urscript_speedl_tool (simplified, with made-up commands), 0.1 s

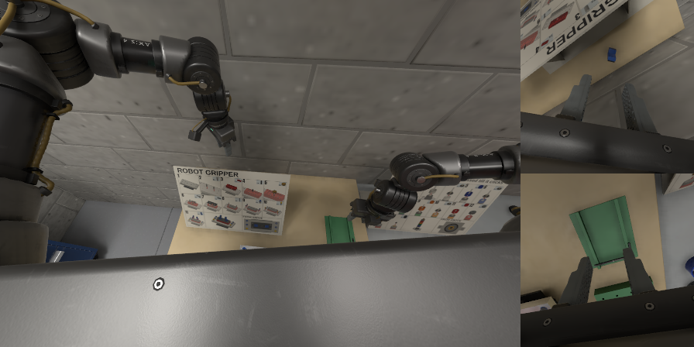R 356 643 190, 0 100 0, 99 0 -16, 40. L -126 489 396, 0 100 0, -62 0 79, 40. Base. Camera 796, 0 86 51, 100 0 0

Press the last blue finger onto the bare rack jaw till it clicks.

right: speedl(in_tool([0.000, 0.000, 0.000, 0.00, 0.00, 0.00]), a=5)
right: rq_move(163)
left: speedl(in_tool([0.000, 0.000, 0.000, 0.00, 0.00, 0.00]), a=5)
left: rq_move(162)
set_base([0.000, 0.000, 0.00])
